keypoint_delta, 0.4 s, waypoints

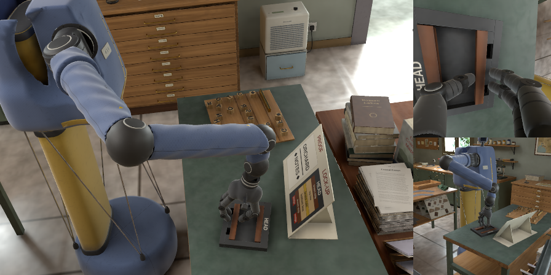R 8 1251 1060, -28 96 5, -94 -28 18, 26, tips 0 -25 176, 15 23 178, -15 24 178. Camera 1289, -5 64 77, 100 7 0

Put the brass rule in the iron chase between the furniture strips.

R505468525507501499498500499t500500500i500500500m500500500
